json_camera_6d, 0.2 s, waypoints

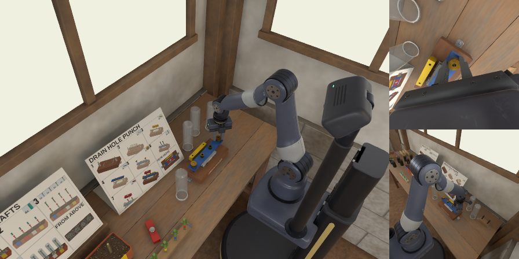R 116 39 1568, -3 68 73, 97 -15 18, 27. Base. Camera 1267, 2 -69 -73
{"arm": {"position": [0.116, 0.039, 1.568], "rotation": [-0.236, -0.714, 0.659, 0.971, -0.155, 0.180], "gripper": 0.027}, "base": [0.000, 0.000, 0.000]}

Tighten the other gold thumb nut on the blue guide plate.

{"arm": {"position": [0.117, 0.040, 1.568], "rotation": [-0.124, -0.722, 0.680, 0.992, -0.077, 0.100], "gripper": 0.022}, "base": [0.000, 0.000, 0.000]}
